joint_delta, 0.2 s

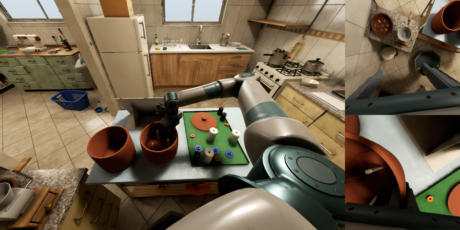R joints 83 52 -100 119 -101 79 51, 513 -268 98, 0 0 -100, 29 -96 0, 11. L joints 13 122 9 114 128 -96 25, 367 482 501, 0 0 -100, 0 -100 0, 128. Torso joints 817. Base. Head -31 43. Camera 127 -42 687, 62 -37 -69, -51 -86 0

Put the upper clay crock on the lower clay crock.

R536523516520561501524489 L503498498502499499501500 B500500500
